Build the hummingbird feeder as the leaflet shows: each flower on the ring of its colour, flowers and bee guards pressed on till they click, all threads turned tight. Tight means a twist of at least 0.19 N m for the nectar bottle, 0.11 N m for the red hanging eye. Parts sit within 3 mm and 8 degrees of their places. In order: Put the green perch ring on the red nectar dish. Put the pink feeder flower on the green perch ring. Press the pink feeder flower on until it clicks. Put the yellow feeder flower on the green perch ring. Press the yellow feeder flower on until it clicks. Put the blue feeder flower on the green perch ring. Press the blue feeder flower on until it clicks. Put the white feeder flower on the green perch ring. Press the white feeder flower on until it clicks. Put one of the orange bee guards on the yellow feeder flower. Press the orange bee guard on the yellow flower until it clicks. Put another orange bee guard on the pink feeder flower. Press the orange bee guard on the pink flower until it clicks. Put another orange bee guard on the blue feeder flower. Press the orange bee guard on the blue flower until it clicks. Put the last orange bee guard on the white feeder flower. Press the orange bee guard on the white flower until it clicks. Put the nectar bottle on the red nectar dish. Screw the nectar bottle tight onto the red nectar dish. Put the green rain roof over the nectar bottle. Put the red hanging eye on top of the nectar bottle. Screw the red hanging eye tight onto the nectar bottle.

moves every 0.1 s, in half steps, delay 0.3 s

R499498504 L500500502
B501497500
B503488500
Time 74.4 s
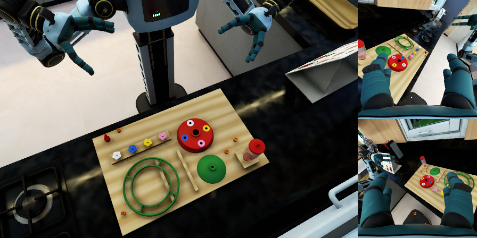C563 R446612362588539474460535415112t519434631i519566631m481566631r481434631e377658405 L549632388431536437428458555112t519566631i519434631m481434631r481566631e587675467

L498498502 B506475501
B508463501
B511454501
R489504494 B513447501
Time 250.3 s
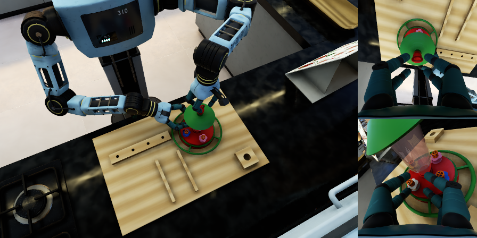C563 R508702354590543492471545415025t519479631i519521631m481520631r481479631e384690369 L520658347500600500417500444026t518520631i519479631m481479631r481521631e551622414

Lt500495500i500505500m500505500r500495500
Lt500495500m500505500r500495500
Lt500495500i500505500m500505500r500495500
Rm500515502 Lt500495500i500505500m500505500r500495500
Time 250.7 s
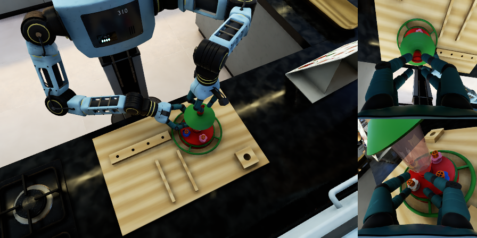C563 R508701354590543492471545415025t519479631i519521631m481520631r481479631e384690369 L520658347500600500417500444014t518514631i519484631m481484631r481515631e551622414

Lt500494500m500505500r500495500
Rm500516502 Li500505500m500505500r500495500
L500500500500478500500i500505500m500505500r500495500
L500500500500438500500i500505500m500504500
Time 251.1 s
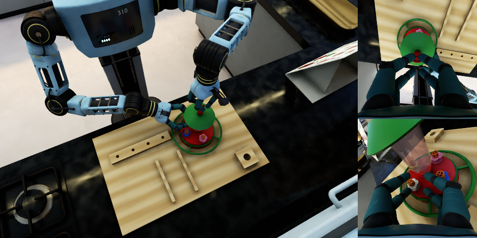C563 R508701354590543492471545415025t519479631i519521631m481520631r481479631e384690369 L520658347500600500417500444003t518508631i519489631m481490631r481510631e551622414

L500498500500400500500t500496498i500504498m500505498r500495498
L498498502500380500500t500495498i500505497m500506497r500494497
L498498502500372500500e500490502
L498500502500370500500
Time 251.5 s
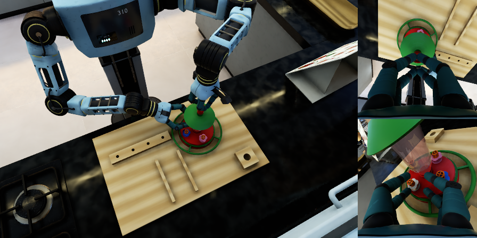C563 R508701354590543492471545415025t519479631i519521631m481520631r481479631e384690369 L520658347500600500424500435000t518506632i519492632m481493632r481507632e551622414

Rm500517503 L500500500500368500500
L498500500500370500500i500506498
L498500500500370500500i500505498m500505498r500495498
Rm500517502 L498500500502370500500t500497498
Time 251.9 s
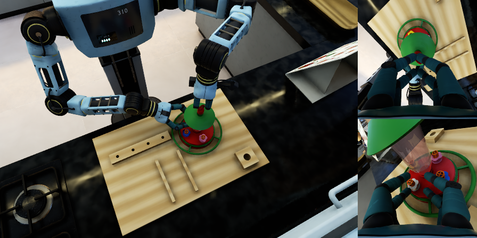C563 R508701354590543492471545415025t519479631i519521631m481520631r481479631e384690369 L520658347500600500494500400000t518504631i519492631m481494631r481506631e551621414

L500500500502368500500
R498510498 L500500500500368500500m500504498
L500500500500370500500r500496498
L498498500500370500500t500497499e498488500
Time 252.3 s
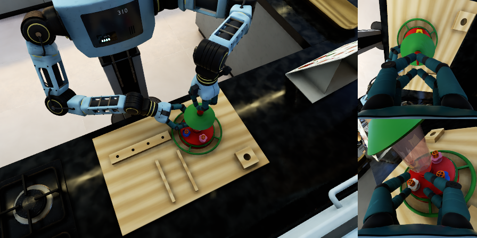C563 R508701354590543492471545415025t519479631i519521631m481521631r481479631e384690369 L520658347500600500556500417000t518504631i519492631m481494631r481506631e551620414

L498512500500392500500
L498536500500430500500t500498499i500504498
Rm500518503 L500546500500492500500
L500536502500556500500
